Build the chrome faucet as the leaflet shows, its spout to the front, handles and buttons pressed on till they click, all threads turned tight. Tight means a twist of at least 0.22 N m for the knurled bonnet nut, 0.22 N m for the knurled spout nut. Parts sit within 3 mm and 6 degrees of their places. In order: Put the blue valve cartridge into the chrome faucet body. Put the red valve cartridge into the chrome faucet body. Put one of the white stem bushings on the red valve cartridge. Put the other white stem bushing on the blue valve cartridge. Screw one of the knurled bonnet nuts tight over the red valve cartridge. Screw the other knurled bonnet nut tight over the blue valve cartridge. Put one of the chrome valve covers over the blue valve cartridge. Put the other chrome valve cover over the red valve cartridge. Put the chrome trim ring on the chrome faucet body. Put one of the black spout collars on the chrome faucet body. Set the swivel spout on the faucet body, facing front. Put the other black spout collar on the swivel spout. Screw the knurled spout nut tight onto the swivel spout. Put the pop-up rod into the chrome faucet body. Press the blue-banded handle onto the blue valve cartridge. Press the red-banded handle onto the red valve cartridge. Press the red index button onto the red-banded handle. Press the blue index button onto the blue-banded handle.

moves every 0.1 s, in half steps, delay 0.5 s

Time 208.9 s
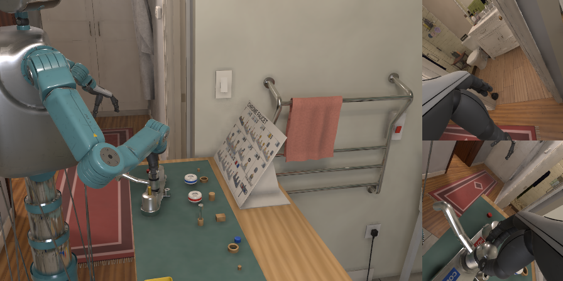C524 R456673568501600499507501600029t515525624i524569625m507569625e430625477 L387658686500600500429500429096t515512623i521394624m504394625e303585689

R501498502498570501500
R501498502498528501500t503511498
hold
hold
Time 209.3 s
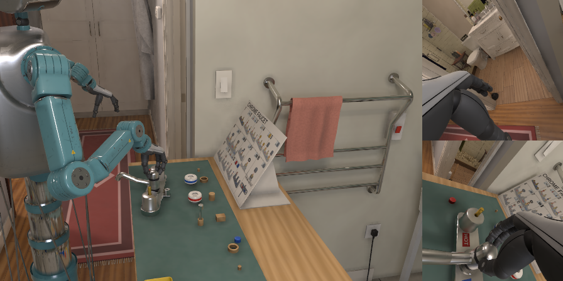C524 R456673568500600500577500563029t515525624i524569625m507568625e406640490 L387658686500600500429500429096t515512623i521394624m504394625e303585689

hold
Rt504519495i499492498m499492497
R501500502500506500500t505529490i498487496m499487495
R500500500500536500500t505532488i498485496m499486494e498506532
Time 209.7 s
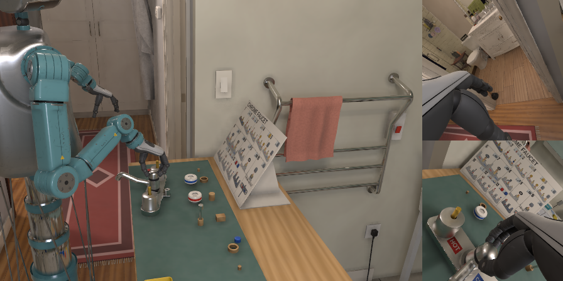C524 R456673568500600500596500527029t515524624i524568625m507568625e398644500 L387658686500600500429500429096t515512623i521394624m504394625e303585689

R501500502500570500500t505533488i498485496m500486494e508510554
R502500501500590500500e502512580
R502498501500588500500
R500498500500556500500t507533488
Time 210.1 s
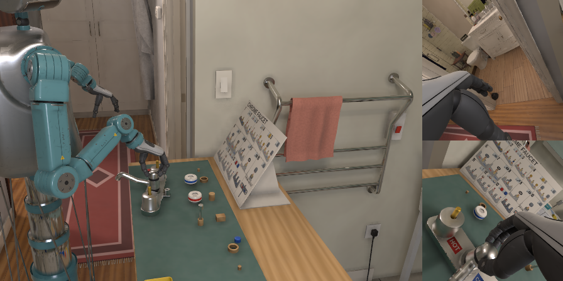C524 R456673568500600500597500526027t515525624i524568625m506567625e398644501 L387658686500600500429500429096t515512623i521394624m504394625e303585689

R500498500498522501500
R499498498498506501500
Rt511532488m499485494
hold
